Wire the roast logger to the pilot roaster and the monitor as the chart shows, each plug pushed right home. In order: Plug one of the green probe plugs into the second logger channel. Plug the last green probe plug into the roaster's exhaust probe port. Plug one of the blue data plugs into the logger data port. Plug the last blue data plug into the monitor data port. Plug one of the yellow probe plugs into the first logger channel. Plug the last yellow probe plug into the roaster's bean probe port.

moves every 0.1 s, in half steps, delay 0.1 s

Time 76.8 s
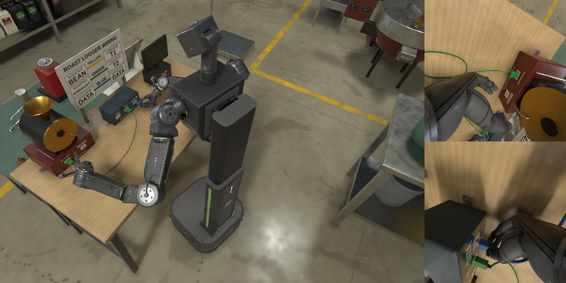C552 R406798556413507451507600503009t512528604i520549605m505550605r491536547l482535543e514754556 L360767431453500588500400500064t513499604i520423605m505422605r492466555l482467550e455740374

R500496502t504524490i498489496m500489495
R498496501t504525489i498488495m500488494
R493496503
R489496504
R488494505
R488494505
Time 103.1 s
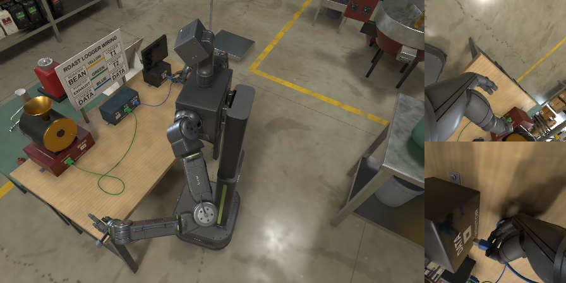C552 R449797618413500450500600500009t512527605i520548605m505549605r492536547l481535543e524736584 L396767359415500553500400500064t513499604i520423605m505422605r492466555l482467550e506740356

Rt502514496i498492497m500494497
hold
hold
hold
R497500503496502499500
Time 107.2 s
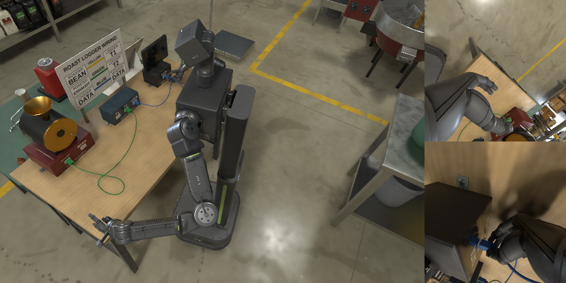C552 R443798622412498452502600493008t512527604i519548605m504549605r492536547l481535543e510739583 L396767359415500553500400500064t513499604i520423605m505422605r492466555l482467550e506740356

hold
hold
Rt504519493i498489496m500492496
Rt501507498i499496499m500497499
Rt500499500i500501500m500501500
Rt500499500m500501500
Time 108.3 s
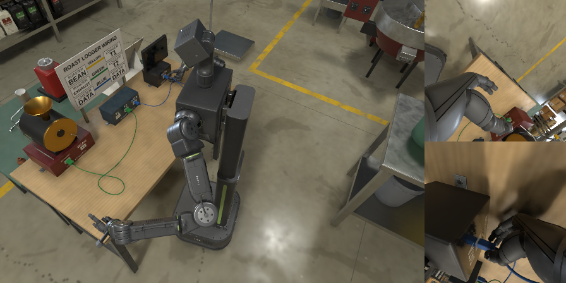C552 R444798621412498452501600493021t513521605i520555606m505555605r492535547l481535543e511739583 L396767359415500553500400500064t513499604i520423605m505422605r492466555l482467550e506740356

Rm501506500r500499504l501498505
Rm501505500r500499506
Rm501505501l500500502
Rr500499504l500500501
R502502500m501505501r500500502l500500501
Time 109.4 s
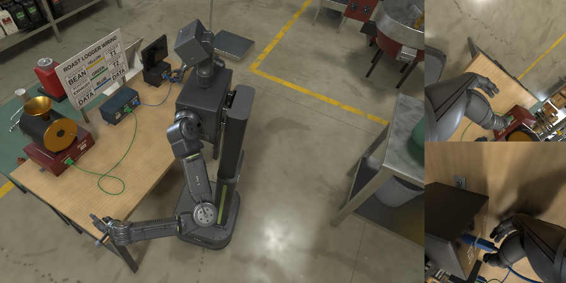C552 R446797622412498452501600493029t512518605i520560606m506560605r492534555l482533549e513738584 L397768361420498560503400501040t513487605i520434605m505435605r492466555l482467550e505741357

R559458518 L508508537494544517500t499500500i500503500m500502500l501500500
R551436510501498502500m499500500 L508508537493544519500t500497500i500505500m500504500
R536418496503494505500m500497500 L508508537493544521500t500497500i500502500m500502500
R514408477506490508500m500496500 L508508537493544521500t501484497i499507499m500507498r500500498l500500498e474506498
R491404459510486511500 L508508537494544523500t500499500i500501500m500501500r500500501l500500499e472494487
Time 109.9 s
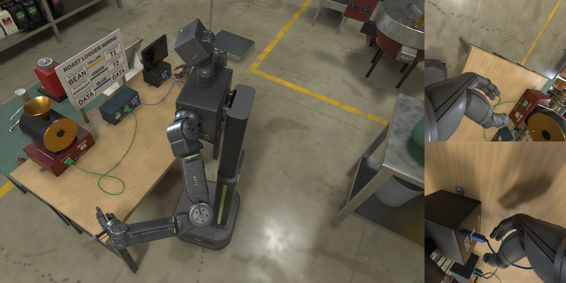C552 R456786624413498451500600495030t512518605i520560606m505563605r492534555l482533550e529729587 L399769370443492582517402503032t513483604i520439605m505439605r492466555l482467550e500744358

R470402444513482513500m500498500e560436508 L506506536494544523500t501492498i500506499m500505499r500500499e472486481
R459402433515478516500e549460499 L506508534494544525500t500506501i501498500m500498501r500500501l500500501e471478477
R458404434515478516500e541484491 L506508534494542525500e467472476
R463412440515480516500 L506508536494542525500i500497501e464476479
R472430454511486513500 L506506536494540525500e463476481
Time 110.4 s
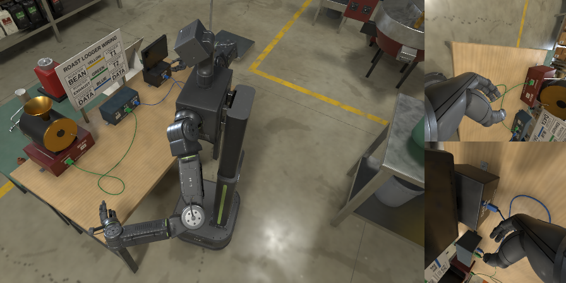C552 R450766612421496439492600504029t512518605i520560606m505560605r492534555l482533550e539719587 L401771378473489596535406499027t513480604i520440605m505440605r492466555l482467550e494740353

R479450466508490510500 L505506538494540527500e460476480
R488470481 L505506538495540530500e459476482
L507506539495540530500e457478483
L507504539495540530500e456482487
L507504539495540530500e455482489
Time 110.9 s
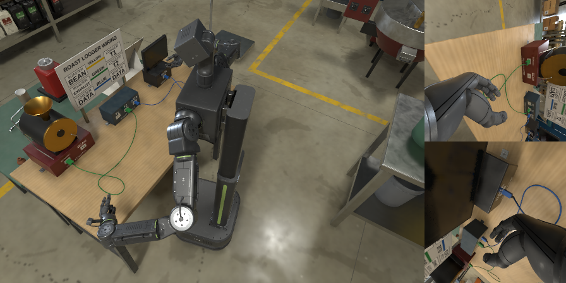C552 R446758606424495435486599508029t512518605i520560606m505560605r492534555l482533550e541718587 L403772386504490599552415489029t513481604i520440605m505440605r492466555l482467550e485736350

L505504538497540530500e454486493
L508506537497540530500e455492498
L506506536497538530500e455488498
L507504539497538530500e457492500
L507504541499538531500e455488500
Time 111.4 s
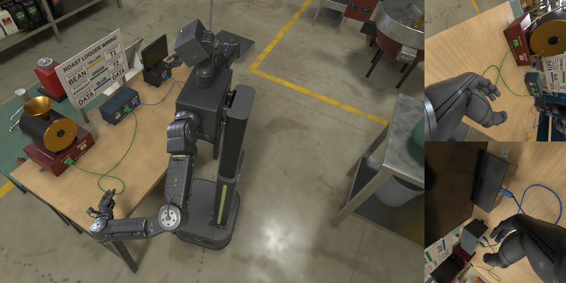C552 R446758606424494435486599508029t512518605i520560606m505560605r492534555l482533550e541718587 L405774395534497594564428474029t513481604i520440605m505440605r492466555l482467550e476733349

L507504541498538533500e456492502
L507504541498538533500e456490504
L507502541498538533500e459494507
L509502541501538531500e457494508
L509504541501536531500e459492507
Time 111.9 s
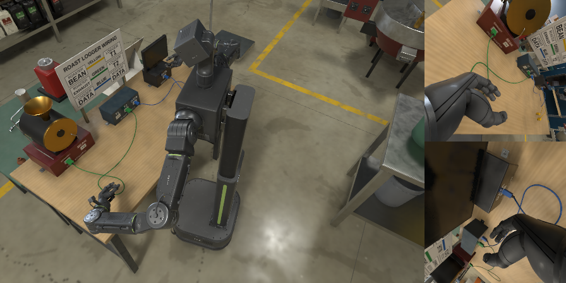C552 R446758606424494435486599508029t512518605i520560606m505560605r492534555l482533550e541718587 L407775403559508581569443455029t513481604i520440605m505440605r492466555l482467550e467732350

L511504542500536533500e461494507
L511504542500536533500e465496510
L511502542502538533500e462496512
L511502542503538532500e460494513
L510502544503538532500e460494513
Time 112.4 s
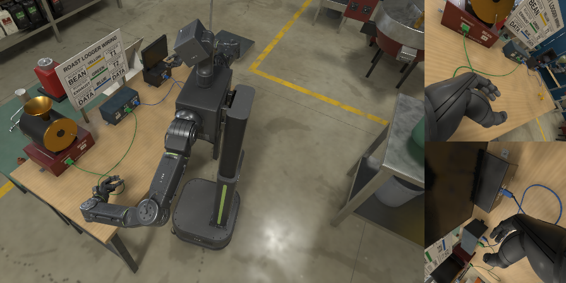C552 R446758606424494435486599508029t512518605i520560606m505560605r492534555l482533550e541718587 L410776412575523562566460436029t513481604i520440605m505440605r492466555l482467550e458731352

L510502544503538532500e462494514
L512502544503538532500e461496515
L512504544503538532500e463494516
L512504544505538532500e463494518
L512504546505538530500e460494519
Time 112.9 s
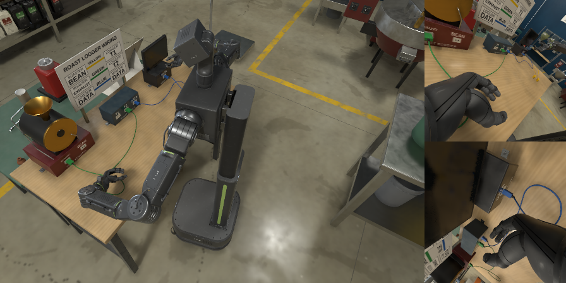C552 R446758606424494435486599508029t512518605i520560606m505560605r492534555l482533550e541718587 L412778421582540540552475418029t513481604i520440605m505440605r492466555l482467550e450730355

L514502546505538530500e462498522
L514502546505540530500e464500522
L514502546507540530500e463500524
L516504547508540529500e461496526
L515504549508540529500e458494529
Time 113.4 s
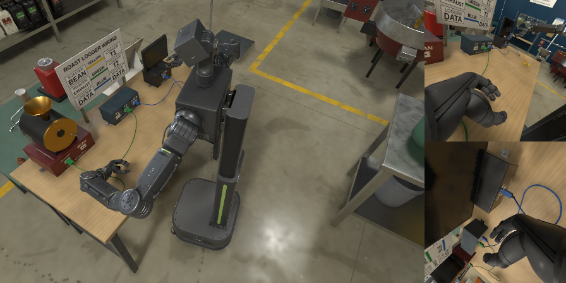C552 R446758606424494435486599508029t512518605i520560606m505560605r492534555l482533550e541719587 L415779430580557519530488405029t513481604i520440605m505440605r492466555l482467550e442730360

L515504549508540529500e458492531
L517504549508540527500e457494533
L517504549508540527500e459496535
L517504549509540525500e461496536
L516504547507538522500e460494538
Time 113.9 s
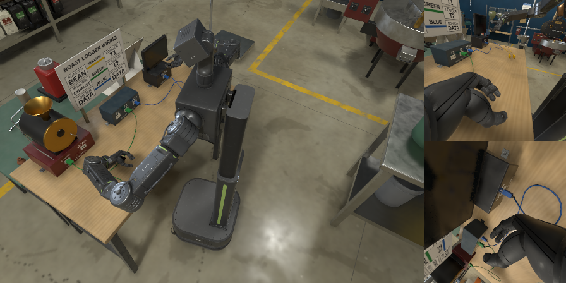C552 R446758607424494435486599508029t512518605i520560606m505560605r492534555l482533550e541718587 L417781440570571500503497400029t513481604i520440605m505440605r492466555l482467550e434728367

L512504536506530518500e468494531
L510502525505522514500e476494523
L507500514
R503498497 L505500505501506504500
hold
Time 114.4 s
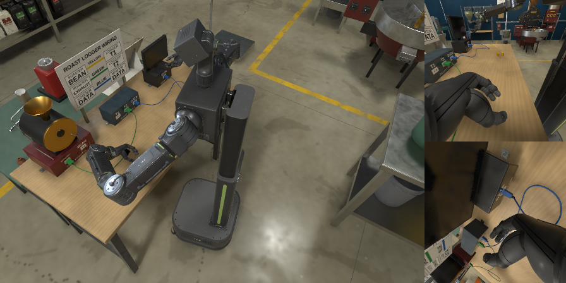C552 R446758607424494435486599508029t512518605i520560606m505560605r492534555l482533550e541719587 L419782447561579490484500401029t513481604i520440605m505440605r492466555l482467550e429727372

hold
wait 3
L501500496
R503496497 L501500494
hold
hold
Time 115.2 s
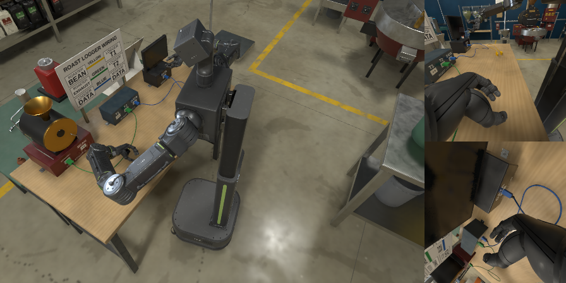C552 R446758606424494435486599508029t512518605i520560606m505560605r492534555l482533550e541719587 L419782446561579490484500401029t513481604i520440605m505440605r492466555l482467550e429727371

hold
hold
B500500497
B499501491
B499502483
B499502476
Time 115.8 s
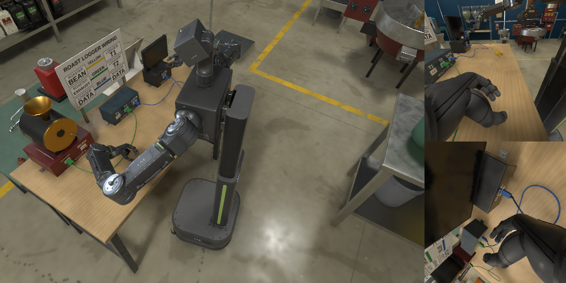C552 R449758607423494436486599508029t512518605i520560606m505560605r492534555l482533550e544719586 L419782448561579489482500402029t513481604i520440605m505440605r492466555l482467550e427727373

B499503469
B498504462
B497505455
B497505449
B497505444
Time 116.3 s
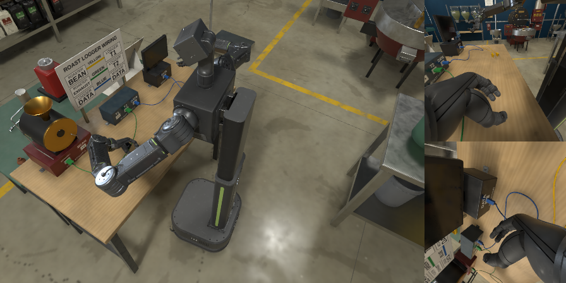C552 R468758613416494446487599510029t512518605i520560606m505560605r492534555l482533550e562719578 L418782458559579481470500405029t513481604i520440605m505440605r492466555l482467550e416727384

B497506439
B497507433
B496507428
B496507424
B496508421
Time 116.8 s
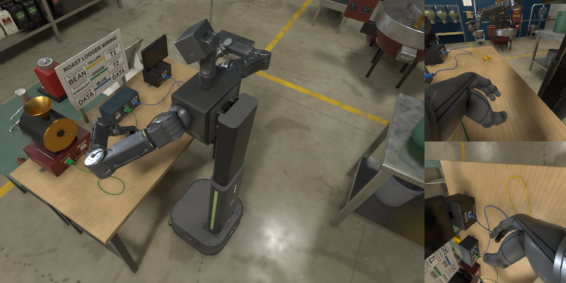C552 R505758616406494468490599512029t512518605i520560606m505560605r492534555l482533550e589719560 L420782477553579468448500414029t513481604i520440605m505440605r492466555l482467550e400727407

R503498497 B496509418
B496508415
B496508413
B496509411
B495509410
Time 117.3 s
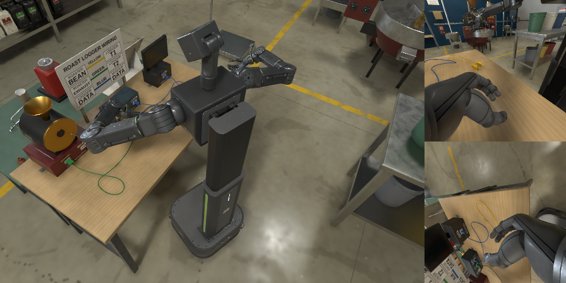C552 R552758607400494497494599515029t512518605i520560606m505560605r492534555l482533550e615719528 L430782500541579454425500434029t513481604i520440605m505440605r492466555l482467550e389727439

B495509410
B496509411
B496509412
B496509413
B495509415
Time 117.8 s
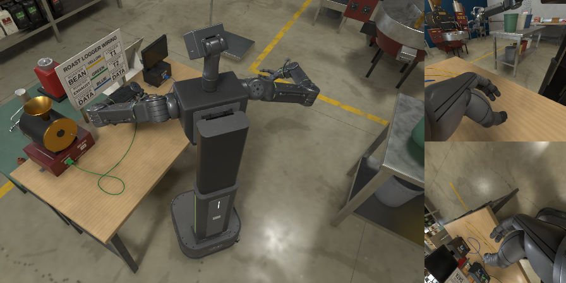C552 R596758583404494529499599516029t512518605i520560606m505560605r492534555l482533550e631719489 L446782520524579443408500460029t513481604i520440605m505440605r492466555l482467550e389727475

B496508418
B496508422
B496507425
B496507429
B497506434
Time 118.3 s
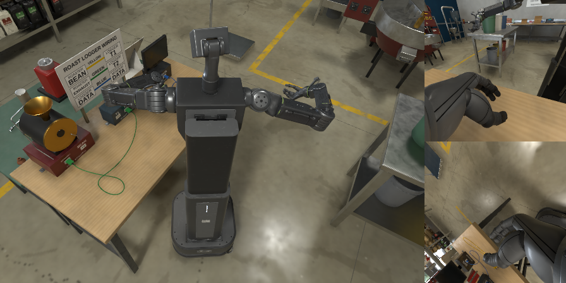C552 R627758551416494554503599516029t512518605i520560606m505560605r492534555l482533550e634719451 L466782532507579439401500488029t513481604i520440605m505440605r492466555l482467550e398727505

B497506439
B497506444
B497505450
B498504457
B498504464
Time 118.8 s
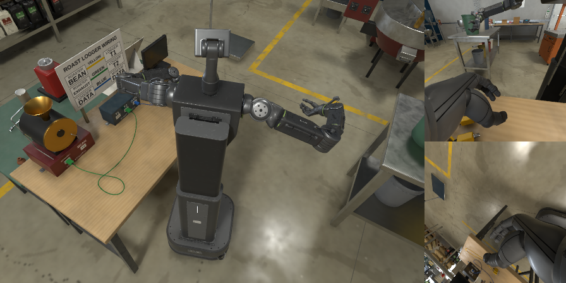C552 R643758523429494570507599515029t512518605i520560606m505560605r492534555l482533550e630719426 L481782538495579439400500508029t513481604i520440605m505440605r492466555l482467550e409727523

B498503470
B499502477
B499501484
B500501491
hold
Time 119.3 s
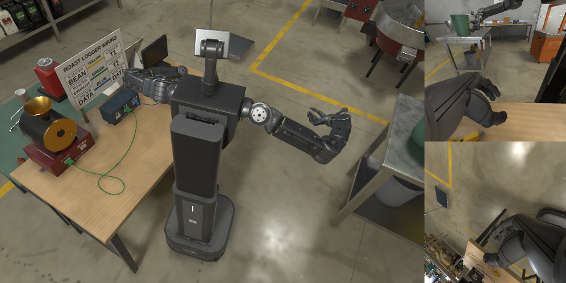C552 R648758510435494576508599514029t512518605i520560606m505560605r492534555l482533550e628719416 L488782539489579439401500517029t513481604i520440605m505440605r492466555l482467550e414727530

hold
hold
hold
hold
L496504509e506496508
L492510523e513494513
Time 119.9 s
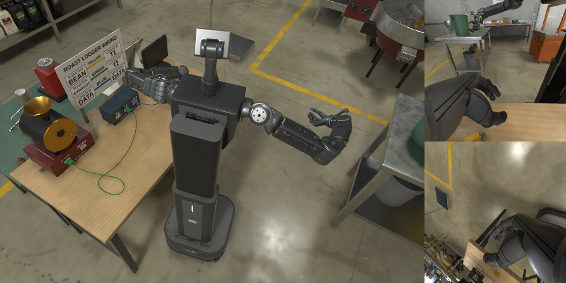C552 R648758510436494576508599514029t512518605i520560606m505560605r492534555l482533550e628719416 L489782539489579439401500517029t513481604i520440605m505440605r492466555l482467550e414727530

L489522547e525494523
L484530566e536492529
L480540586e554490540
L477544597500498500500e569488547
L477544597e581492548
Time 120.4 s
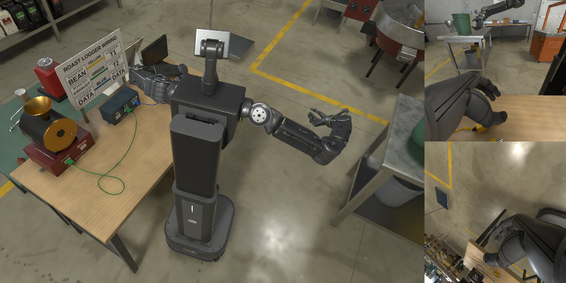C552 R648758510436494576508599514029t512518605i520560606m505560605r492534555l482533550e628719416 L486788552489578439401500517029t513481604i520440605m505440605r492466555l482467550e422726537

L479540589e588490546
L483530570e585482541
L486522550e576476537
L491510529e552478525
L495504513504500501500
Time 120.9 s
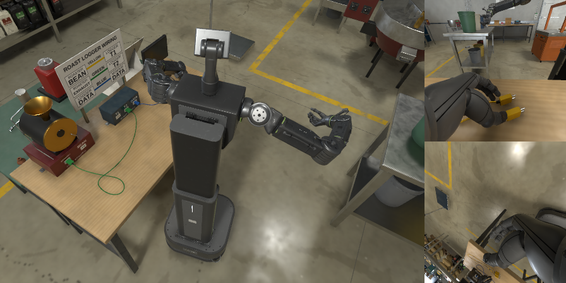C552 R649758510436494576508599514029t512518605i520560606m505560605r492534555l482533550e628719416 L483795567490578438401500516029t513482604i520440605m505440605r492466555l482467550e438722545

L497500503
hold
hold
hold
L497502493
L497508487
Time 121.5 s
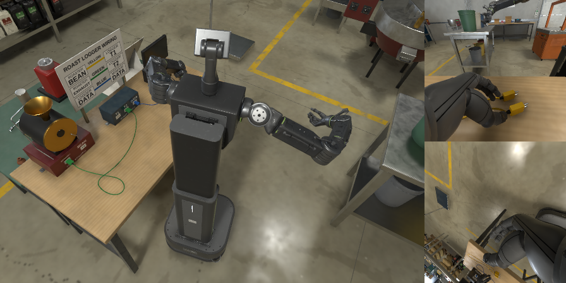C552 R648758510436494576508599514029t512518605i520560606m505560605r492534555l482533550e628719416 L482796569490579439401500516029t513482604i520440605m505440605r492466555l482467550e439721546

L495518478
L493526470
L492532465
L492534463
L492534465
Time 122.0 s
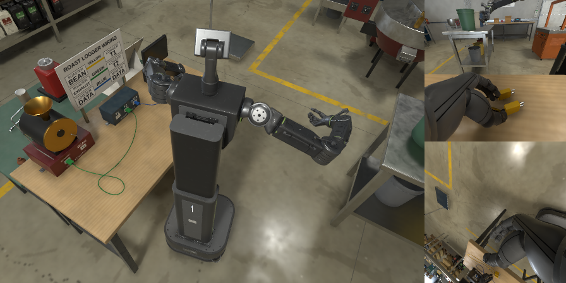C552 R649758510436494576508599514029t512518605i520560606m505560605r492534555l482533550e628719416 L482800564490579439401500516029t513482604i520440605m505440605r492466555l482467550e436723544

L494528472
L494520480
L496512489
L497506493
hold
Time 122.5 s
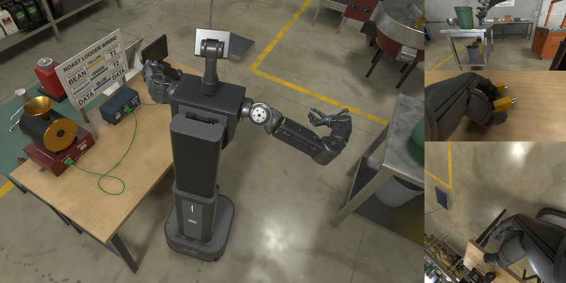C552 R648758510436494576508599514029t512518605i520560606m505560605r492534555l482533550e628719416 L481805559490579439401500516029t513482604i520440605m505440605r492466555l482467550e434725543

hold
Lt500498500i500503500m500502500
Lt500496500i500505500m500505500
Li500506500
Lt500496500i500506500m500505500
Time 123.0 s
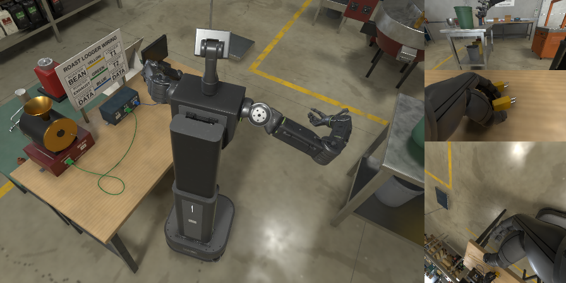C552 R649758510436494576508599514029t512518605i520560606m505560605r492534555l482533550e628719416 L481806559490579439401500516022t513479604i520444606m505444605r492466555l482467550e434725543

Lt500497500i500506500m500505500
Lt500497500i500506500m500505500
Lt499497500i500506500m500505500
Lt499497500i500506500m500505500
Lt500496500i500506499m500505500
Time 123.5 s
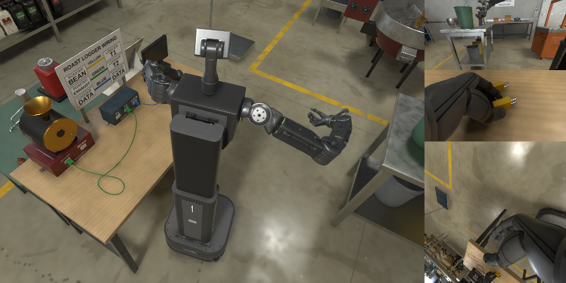C552 R649758510436494576508599514029t512518605i520560606m505560605r492534555l482533550e628719416 L481806559490579439401500516011t513475604i520452606m505451605r492466555l482467550e434725543

Lt500501500i500501499m500505500
Lt500495499i499504499m500502499
Lt501488496i498506498m500504497r500500498l500500499
Lt502480494i498510497m500506496l501500498
Lt502480493i498510496m500507496r500500497
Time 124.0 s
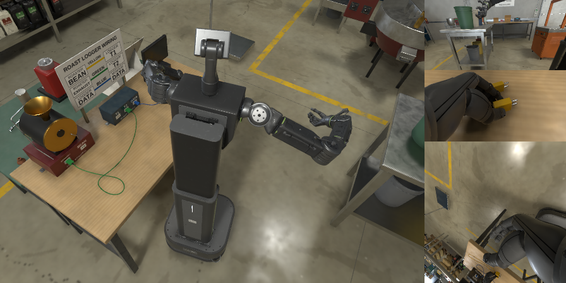C552 R648758510436494576508599514029t512518605i520560606m505560605r492534555l482533550e628719416 L481806559490579439401500516009t512474604i520454606m505453605r492466554l482467549e434725543

Li498511496m499508496l501500498
Lr500500498l501500498
Lr500500498
Lr500500498l500500498
hold
Lr500500498l500500498
hold
L498494500
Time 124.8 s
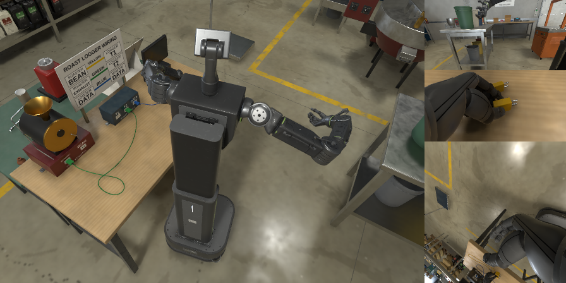C552 R649758510436494576508599514029t512518605i520560606m505560605r492534555l482533550e628719416 L481806559490579439401500516008t512474604i521454606m504453605r492466550l482467545e434725543

L499484498r500499498l500499499
L495466497502502499500e483470504
L491446496504504501500
L482430490509508504500
L469424482517514508500
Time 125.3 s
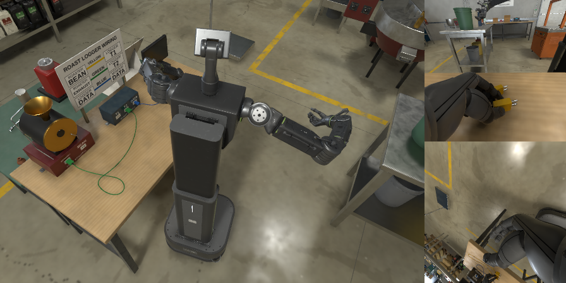C552 R648758510436494576508599514029t512518605i520560606m505560605r492534555l482533550e628719416 L480800559489580441402499517008t512474604i521454606m504453605r492466548l482466544e429719543

L455430473522522509500
L446438469528528513500
L440454465532530514500e443434478
L440468465533532516500
L439484463533532516500
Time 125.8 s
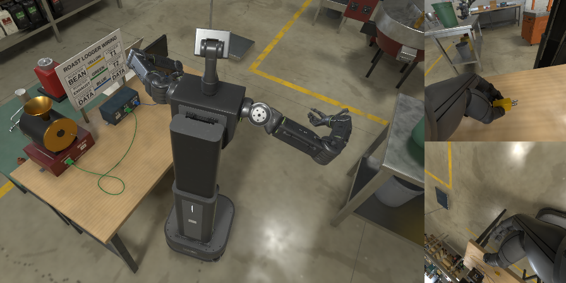C552 R648758510436494576508599514029t512518605i520560606m505560605r492534555l482533550e628719416 L470787554473588460406486532008t512474604i521454606m504453605r492466548l482466544e416704539

L439492463533532516500e446476460
L437498462533532516500e445488456
L439500463535532517500t503481493i497512495r500499499l500499499e446498452
L437500462535532517500e447502448
L437500462535532517500
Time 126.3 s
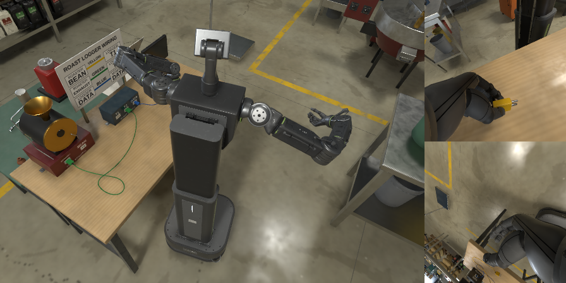C552 R648758510436494576508599514029t512518605i520560606m505560605r492534555l482533550e628719416 L457786547457590491418466547008t512474604i522454606m504452605r492465547l482466543e404701529

L437500462535530517500
L437500462533530516500
L439502463533530516500
L437502462533532516500
L436504466535532517500
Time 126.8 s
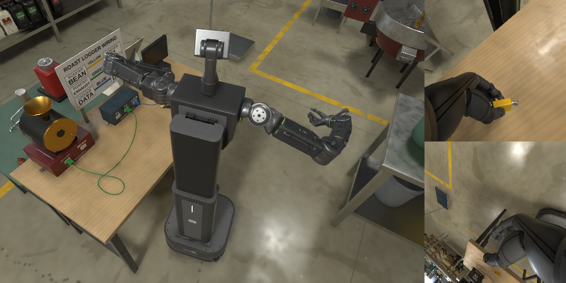C552 R648758510436494576508599514029t512518605i520560606m505560605r492534555l482533550e628719416 L443786541448582523435445552008t512474604i522455606m504452605r492465547l482465543e393701516

L433504470535532517500
L427506477535532517500
L421508485533532516500e462500409
L416510492535532517500e468488410
L412510491535532517500t505481493i495512495m500508496r499499500e472478409
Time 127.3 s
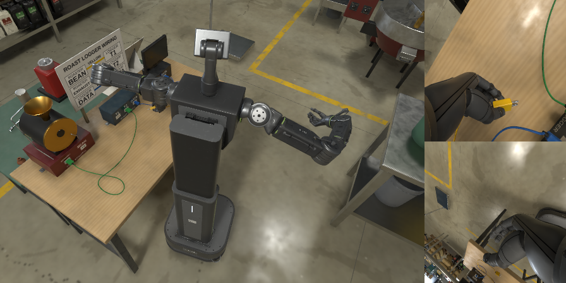C552 R648758510436494576508599514029t512518605i520560606m505560605r492534555l482533550e628718416 L429787537449567555454425548008t512474604i522455606m504452605r492465547l482465543e385702497

L413510483535532517500e478472410
L416508472535532517500e485464414
L425506462536532515500e492458428
L433502451536530515500e496452446
L446500444535530517500e500458467
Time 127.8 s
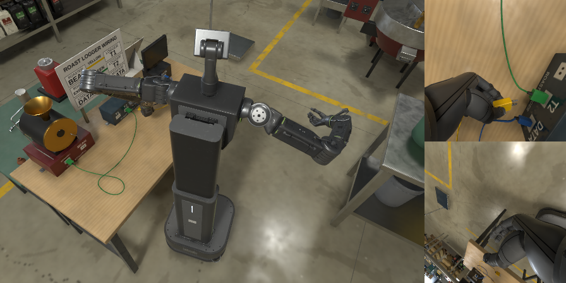C552 R648758510436494576508599514029t512518605i520560606m505560605r492534555l482533550e628719416 L412788533458544580473410535008t513474604i520454606m505453605r491464547l482465543e382695480

L455500438535532519500e501468488
L461504441535532519500e502486511
L457514447535532517500e502506535
L451526455533530516500e504530561
L446538467532530514500t502481493m500507497e507552576
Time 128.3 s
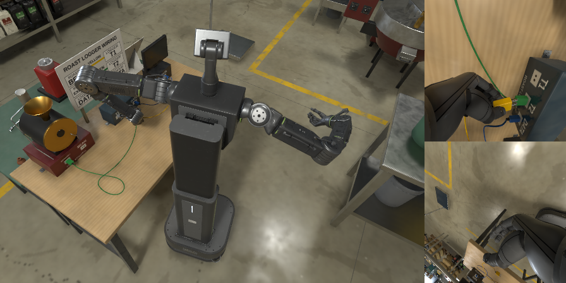C552 R648758510436494576508599514029t512518605i520560606m505560605r492534555l482533550e628719416 L402789522474517595491402515008t514474604i520454606m505453605r491464547l482465543e382693483

L445542481526526510500e510564572
L450542494519518507500
L458538504511510505500
L469528509
L482518508
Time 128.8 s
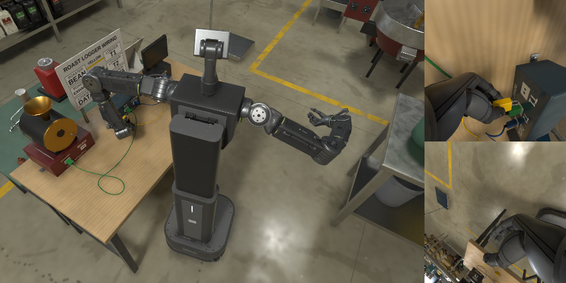C552 R648758510436494576508599514029t512518605i520560606m505560605r492534555l482533550e628718416 L392797519488500599499400500008t513474604i520454606m505453605r491464547l482465543e384703494

L491508504
hold
hold
hold
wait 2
L500500500
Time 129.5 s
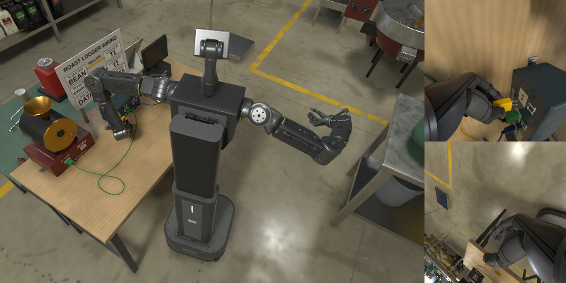C552 R648758510436494576508599514029t512518605i520560606m505560605r492534555l482533550e628719416 L390798520488500599499400500008t513474604i520454606m505453605r491464547l482465543e384704495

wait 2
L496500501497500497500
L489500502493500494500
L483500504492500492500
L480500506493500494500e496482493
L480500508495500495500e497488497
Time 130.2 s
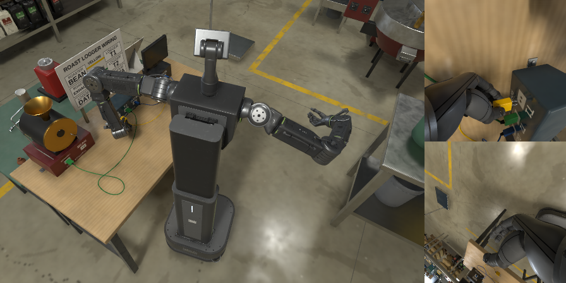C552 R648758510436494576508599514029t512518605i520560606m505560605r492534555l482533550e628718416 L388798521488504599496400504008t513474604i520454606m505453605r491464547l482465543e384701493

L484500508e500494500
L488500507e500496500
L490498506e500498500
L491500504e500498502
L493500503e500500500
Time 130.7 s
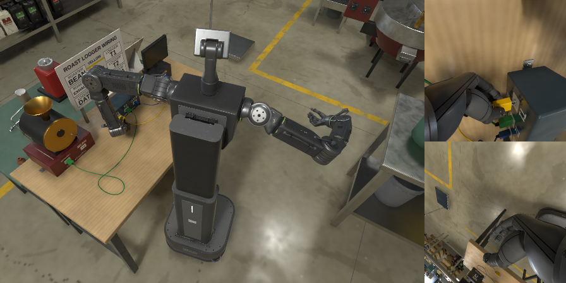C552 R648758510436494576508599514029t512518605i520560606m505560605r492534555l482533550e628718416 L386798522488506599494400505008t512474604i520454606m505453605r491464547l482465543e384700493

Le500500500
hold
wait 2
L498500501t505475489i496516492m499511494
L495500503t505473488i496517492m499512494
L490498506
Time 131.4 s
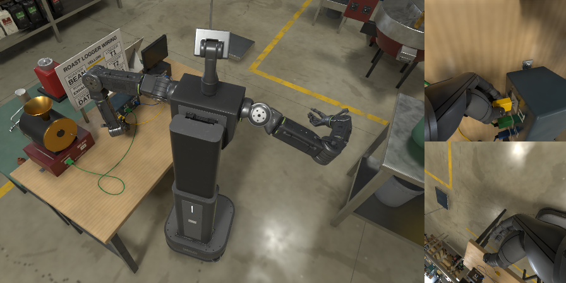C552 R648758510436494576508599514029t512518605i520560606m505560605r492534555l482533550e628718416 L386798523488506599494400505007t513473604i520454606m505453605r491464547l482465543e384700493

L488498507
L487496509
L487498509
L486500509
L486502509
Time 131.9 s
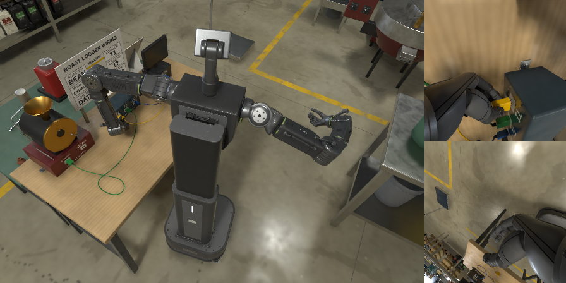C552 R649758510436494576508599514029t512518605i520560606m505560605r492534555l482533550e628718416 L385798523488506599494400505007t512473604i519454606m505453605r491464547l482465543e384699493

L483502510
L485500511
L485498511
L487498509
L487500509
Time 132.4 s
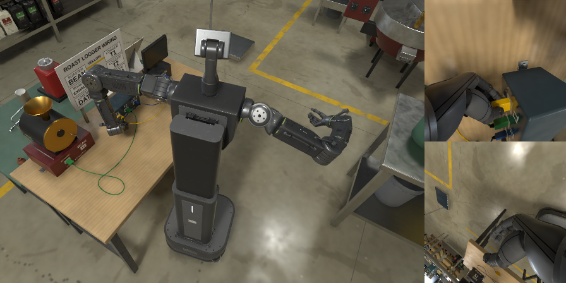C552 R649758510436494576508599514029t512518605i520560606m505560605r492534555l482533550e628718416 L383798524488506599494400506007t511473604i519454606m505453605r491464547l482465543e384699493

L487500509
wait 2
L492500506
L497500503
L504500501
L507500497
